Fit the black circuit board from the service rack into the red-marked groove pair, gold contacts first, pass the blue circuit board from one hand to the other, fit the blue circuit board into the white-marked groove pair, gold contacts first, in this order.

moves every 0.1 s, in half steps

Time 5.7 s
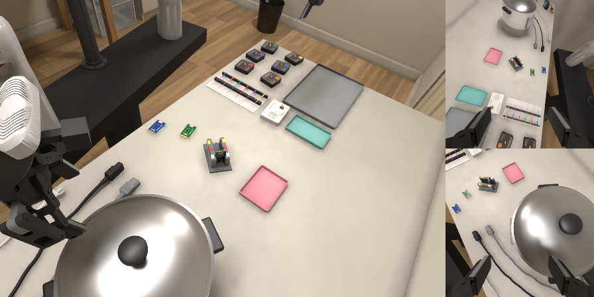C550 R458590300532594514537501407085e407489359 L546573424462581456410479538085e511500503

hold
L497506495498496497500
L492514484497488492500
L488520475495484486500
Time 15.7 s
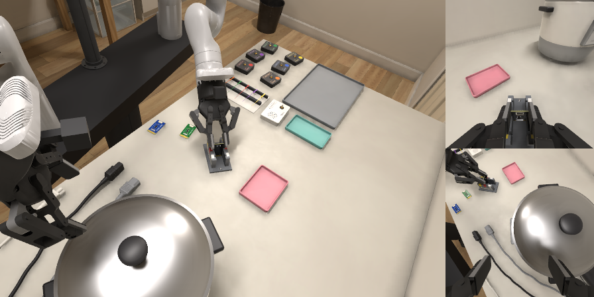C550 R458590300532594514537501407085e407489359 L511634367517557419402500479027e524528475

hold
hold
hold
hold
hold
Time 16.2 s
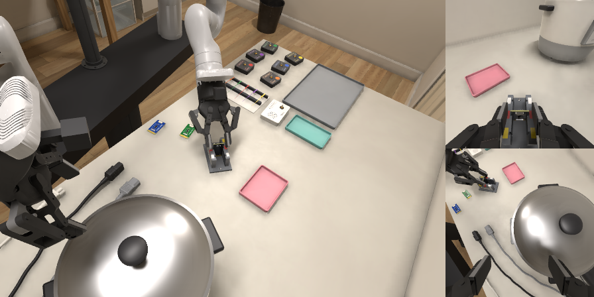C550 R458590300532594514537501407085e407489359 L511635367517557419402500479039e524529474

L500488500e496490505
L500468500e487472513
L499454503500500500506e481460522
L498456511e481458525
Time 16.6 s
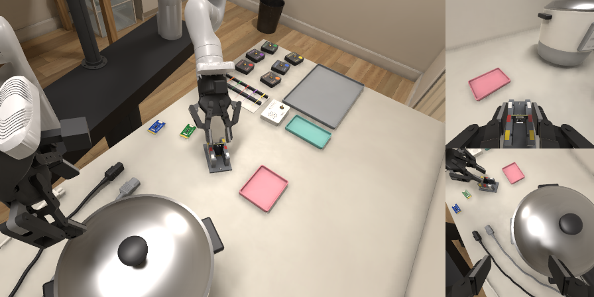C550 R458590300532594514537501407085e407489359 L511629368517557419402499479039e522524477

L497468514e485470520
Le492486510
hold
hold
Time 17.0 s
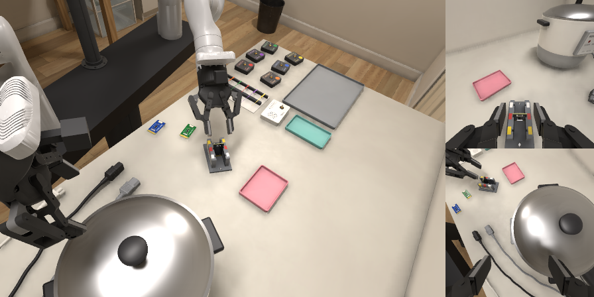C550 R458590300532594514537501407085e407489359 L511625369517557420402499479045e520520480

hold
hold
L500500500
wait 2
R502504525502494499500 L513496501500496507500
R506510552502488496500 L529492500500492514500
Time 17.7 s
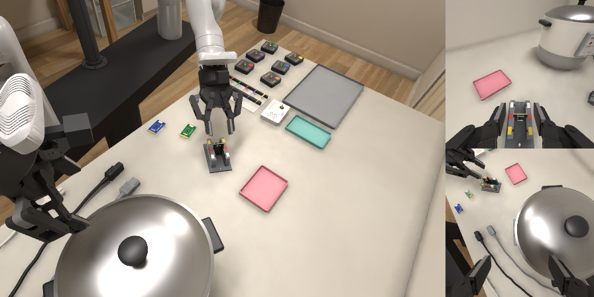C550 R458590304532593516540502408085e406489359 L513625370517558420403496477045e520520480

R507514575502484496500 L546486500499488523500
R506520588502480496500 L548484499498486528500e538506537
R509526595504478495500 L556486501499484530500e538508537
R508530594504480495500 L556486501497484531500e532506536
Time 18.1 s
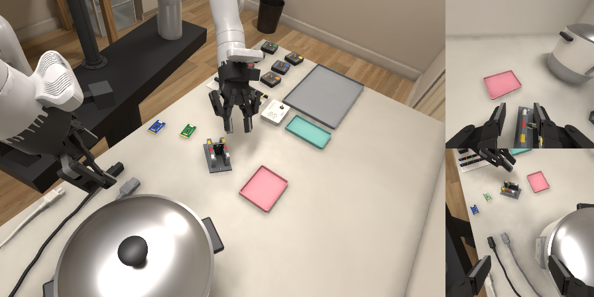C550 R460596323532592523554502416085e403486366 L524621369513560421409475466045e527520488

R507532592504480495500 L556484501497484531500e527504532
R509536591504480495500 L556484501497486531500
R508542589505480497500 L558482499497484531500
R506544588504480495500 L556484501499484530500
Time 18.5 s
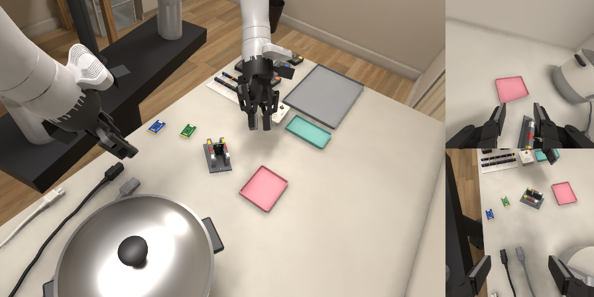C550 R462604344531590531566502425085e401485371 L537618369509561421423454456045e532521494

R507546585504480495500 L555482499499486530500
R507548585504480495500 L559484501497484531500
R508552582504482495500 L558484499497484531500
R506554580504482495500 L553486500499484530500
